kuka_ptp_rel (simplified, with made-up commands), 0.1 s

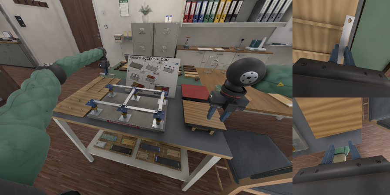R joints 101 62 -87 140 -77 94 -100, 499 -220 123, 0 0 -100, -3 -100 0, 42. L joints 94 43 -95 43 93 -91 -96, 1000 621 41, -1 0 -100, 100 -10 -1, 17. Torso joints 519. Base. Camera 149 20 453, 78 17 -60, 21 -98 0

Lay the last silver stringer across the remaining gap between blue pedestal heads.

R: PTP_REL {A1 0.15, A2 -0.02, A3 0.11, A4 -0.08, A5 0.23, A6 0.11, A7 -0.02}
L: PTP_REL {A1 1.67, A2 1.58, A3 -0.59, A4 3.69, A5 0.40, A6 -1.08, A7 -1.65}
L: GRIP(7.1)
SET_torso({t1 -2.0})
